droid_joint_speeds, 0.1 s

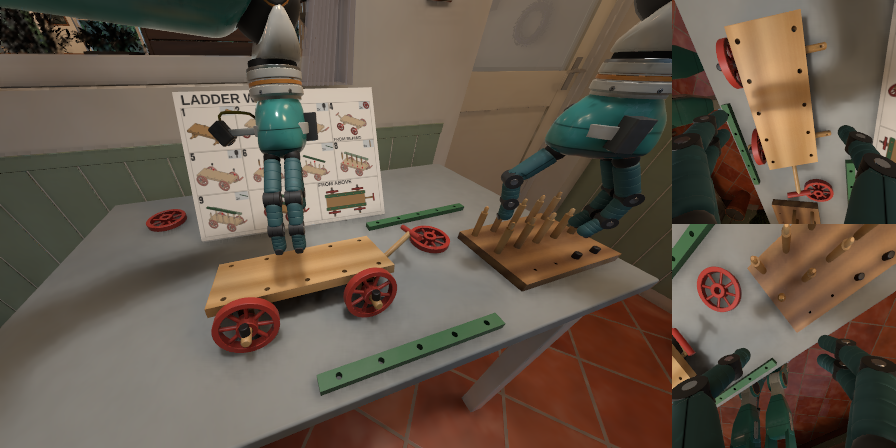R joints 87 76 -92 106 -88 67 -23, 441 -308 878, 1 1 -100, -34 -94 -1, 75, tips 0 -46 145, 12 45 147, -12 45 147. L joints 84 32 -72 78 -88 87 61, 465 39 872, -18 -5 -98, 98 -1 -18, 122, tips 0 70 145, 12 -69 147, -12 -69 147. Torso joints 480. Base. Head -3 36. Camera 196 -5 1050, 81 -4 -58, -5 -100 0

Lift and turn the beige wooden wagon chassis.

[0.00, 0.00, 0.00, 0.01, 0.00, 0.00, 0.01, 0.41, 0.000, 0.000, 0.000, 0.000, 0.000, 0.000, 0.000, 0.000, 0.000, -0.10, -0.01, -0.04, 0.03, -0.06, -0.13, 0.72, 0.04, 0.000, 0.000, 0.000, 0.000, 0.000, 0.000, 0.000, 0.000, 0.000, 0.000, 0.000, 0.000, 0.00, 0.00, 0.00]
